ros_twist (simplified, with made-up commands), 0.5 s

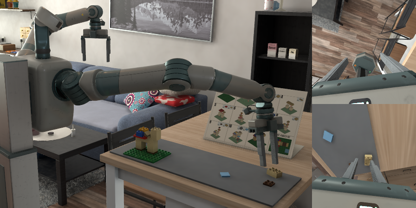R 497 -865 951, -8 -24 -97, 96 -29 -1, 46. L 518 267 1204, 0 0 -100, 58 -82 0, 128. Base. Camera -783 -1595 1546, 67 70 -26, 73 -69 1

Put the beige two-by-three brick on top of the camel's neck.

right_twist: {linear: {x: 0.010, y: -0.024, z: -0.007}, angular: {x: 0.01, y: 0.01, z: 0.11}}
right_gripper: {position: 0.046}
left_twist: {linear: {x: 0.000, y: 0.000, z: 0.000}, angular: {x: 0.00, y: 0.00, z: 0.00}}
left_gripper: {position: 0.128}
cmd_vel: {linear: {x: 0.000, y: 0.000}, angular: {z: 0.000}}
